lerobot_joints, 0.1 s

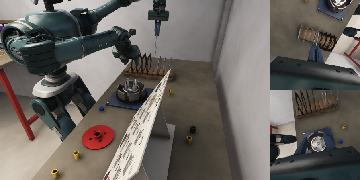R joints 99 36 -95 108 111 -52 -23, 422 12 199, 0 62 -78, 100 0 0, 52. L joints 123 43 -111 82 116 -96 -48, 500 262 284, -4 -4 -100, -99 -11 4, 1. Torso joints 418. Base. Camera 689 -748 531, -27 81 -52, 95 30 -3
{"right_j1.pos": 98.5, "right_j2.pos": 36.1, "right_j3.pos": -94.7, "right_j4.pos": 108.3, "right_j5.pos": 110.7, "right_j6.pos": -52.1, "right_j7.pos": -23.1, "right_grip.pos": 47, "left_j1.pos": 122.7, "left_j2.pos": 43.4, "left_j3.pos": -111.1, "left_j4.pos": 82.0, "left_j5.pos": 115.8, "left_j6.pos": -96.1, "left_j7.pos": -48.2, "left_grip.pos": 1, "t1.pos": 417.5, "forward.pos": 0.0, "left.pos": 0.0, "turn_left.pos": 0.0}

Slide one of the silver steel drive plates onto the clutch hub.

{"right_j1.pos": 93.5, "right_j2.pos": 40.2, "right_j3.pos": -90.1, "right_j4.pos": 109.7, "right_j5.pos": 114.2, "right_j6.pos": -46.7, "right_j7.pos": -28.6, "right_grip.pos": 47, "left_j1.pos": 122.1, "left_j2.pos": 41.6, "left_j3.pos": -109.6, "left_j4.pos": 79.7, "left_j5.pos": 122.6, "left_j6.pos": -97.0, "left_j7.pos": -33.7, "left_grip.pos": 0, "t1.pos": 417.5, "forward.pos": 0.1, "left.pos": 0.0, "turn_left.pos": 0.0}
